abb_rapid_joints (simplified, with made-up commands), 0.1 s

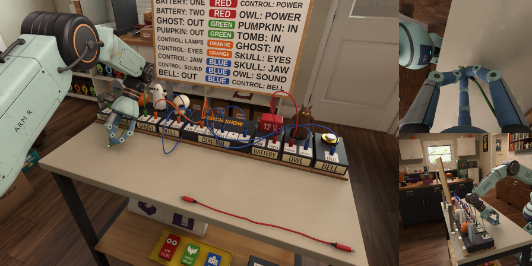R joints -9 48 66 12 95 18, 439 133 37, -65 13 -75, 74 -16 -66, 1, tips 0 -6 142, 10 1 144, -10 2 144. Torso joints 200. Base. Camera -40 -362 491, 77 30 -56, 36 -93 0
MoveAbsJ [-9.1,48.1,65.5,11.8,95.2,18.1], v10, fine, tool0;
g_MoveTo 1.4;
Set_thumb [0.0,-5.9,142.5];
Set_index [10.1,0.7,143.8];
Set_middle [-9.8,1.6,144.0];
Set_torso [200.0];
Set_base [0.0,0.0,0.0];

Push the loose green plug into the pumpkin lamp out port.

MoveAbsJ [-10.9,37.4,75.3,8.8,85.4,20.3], v500, fine, tool0;
g_MoveTo 1.7;
Set_thumb [0.0,3.5,136.7];
Set_index [-9.9,-5.6,130.7];
Set_middle [10.1,-5.8,130.9];
